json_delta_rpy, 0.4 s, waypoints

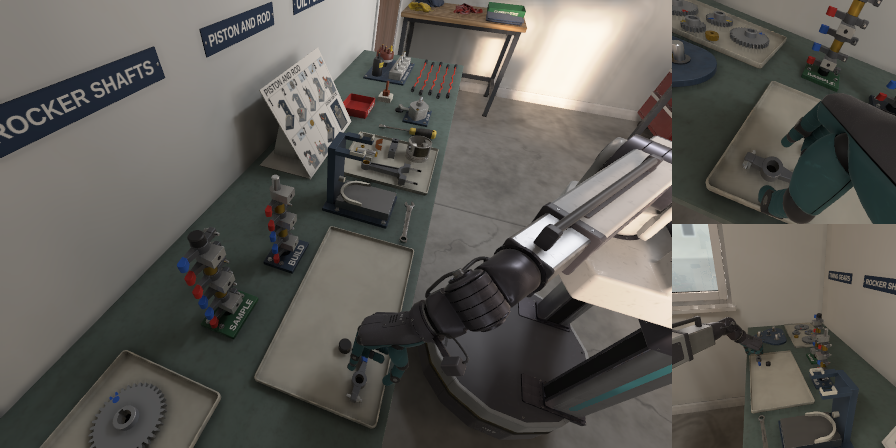R 490 547 60, 0 36 -93, 100 0 0, 28, tips 15 15 122, 15 80 123, 6 37 87, -9 31 79, -18 32 70. Base. Camera 499 749 624, 22 -66 -72, -93 -36 4

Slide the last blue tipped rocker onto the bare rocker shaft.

{"arm": {"position": {"x": 11.2, "y": 0.8, "z": -23.8}, "rotation": {"roll": -0.1, "pitch": -0.1, "yaw": 0.5}, "grip": 0.20, "thumb": {"thumb_x": 0.0, "thumb_y": 8.9, "thumb_z": 0.0}, "index": {"index_x": 0.0, "index_y": -4.6, "index_z": -0.1}, "middle": {"middle_x": 0.0, "middle_y": 0.1, "middle_z": 0.2}, "ring": {"ring_x": 0.4, "ring_y": -0.4, "ring_z": -1.3}, "little": {"little_x": 0.3, "little_y": 0.4, "little_z": 0.1}}, "base": {"forward": 0.0, "left": -0.1, "turn_left": 0.0}}
